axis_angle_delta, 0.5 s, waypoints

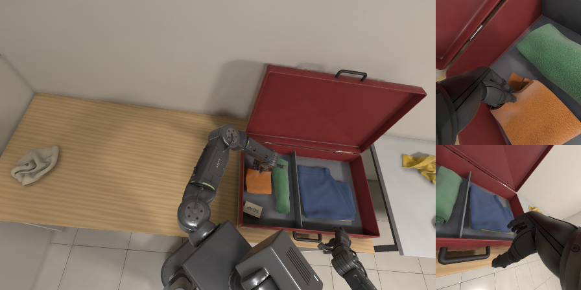R 484 -208 987, 10 2 -99, 98 16 10, 71, tips 13 -2 105, 18 81 105, 3 81 105, -11 81 102, -23 82 89. L 544 203 845, -27 -27 -92, -66 -65 38, 0, tips 13 -33 106, 18 -46 107, 1 -43 106, -11 -38 102, -23 -40 92. Base. Camera -13 129 1965, 38 26 -89, 74 -66 12

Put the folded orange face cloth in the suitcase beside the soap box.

right position: 0.0 0.0 0.0; gripper: 7.0; thumb: 0.0 0.0 0.0; index: 0.0 0.0 -0.1; middle: 0.0 0.1 0.0; ring: 0.0 -0.1 0.0; little: 0.0 0.0 0.0
left position: -5.5 -4.8 6.5; rotation: 0.70 -0.72 -0.01 16.8; thumb: 0.4 -3.8 -2.0; index: -0.3 2.2 -1.1; middle: 0.3 1.0 -0.6; ring: 0.0 0.0 0.0; little: 0.0 0.0 0.0
base: 0.0 0.0 0.0
